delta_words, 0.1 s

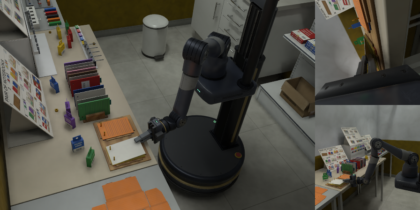R -8 1148 994, -82 13 -56, 13 99 5, 7. Base. Camera 1182, 5 68 73, 100 -7 0

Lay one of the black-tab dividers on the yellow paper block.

R right 0 tipaway 0 open 8 B500500500
